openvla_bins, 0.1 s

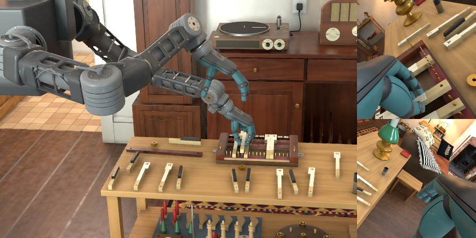R 132 -72 1728, 4 92 39, 98 3 -18, 96, tips 15 -12 123, 21 106 124, 4 106 125, -13 107 122. L 241 86 2229, 7 92 39, -99 1 16, 8, tips 14 -36 125, 24 -59 126, 6 -60 125, -10 -42 56. Base. Camera 1019, -4 -92 -39

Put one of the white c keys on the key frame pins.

128 128 128 128 128 128 255 128 128 128 128 128 128 128 128 128 128 128 128 128 129 128 128 128 128 0 128 128 128 128 128 128 128 128 128 128 128 128 128 128 128
